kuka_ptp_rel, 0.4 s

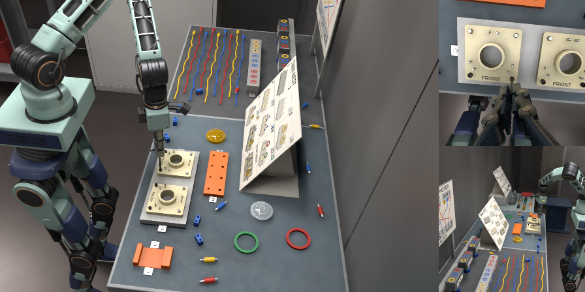R joints -58 56 -83 134 68 62 91, 364 -49 134, 0 -1 -100, 34 -94 0, 4. Torso joints 452. Base. Camera 589 -889 1001, -4 71 -70, 99 9 4

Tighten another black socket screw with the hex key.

PTP_REL {A1 -0.70, A2 -4.39, A3 0.09, A4 -0.02, A5 -3.77, A6 -2.67, A7 -20.55}
GRIP(0.0)
SET_torso({t1 1.6})
